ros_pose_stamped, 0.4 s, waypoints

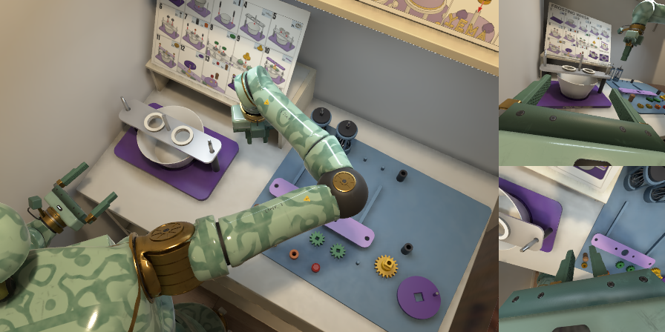R 354 -478 1034, 0 1 -100, -22 -98 -1, 28. L 390 -64 979, 48 -88 4, -88 -48 -1, 110. Base. Camera -190 -333 2025, 43 -9 -90, -29 -96 -4
right_pose: {position: {x: 0.3542, y: -0.4779, z: 1.0340}, orientation: {x: -0.994, y: 0.111, z: 0.001, w: 0.003}}
right_gripper: {position: 0.0278}
left_pose: {position: {x: 0.3902, y: -0.0637, z: 0.9793}, orientation: {x: 0.593, y: -0.356, z: 0.623, w: 0.366}}
left_gripper: {position: 0.1100}
base: {forward: 0.0000, left: 0.0000, turn_left: 0.000}

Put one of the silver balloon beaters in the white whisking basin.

right_pose: {position: {x: 0.3634, y: -0.5746, z: 1.0205}, orientation: {x: -0.966, y: 0.260, z: 0.002, w: 0.000}}
left_pose: {position: {x: 0.3907, y: -0.0638, z: 0.9790}, orientation: {x: 0.594, y: -0.355, z: 0.622, w: 0.366}}
base: {forward: 0.0001, left: 0.0001, turn_left: 0.000}
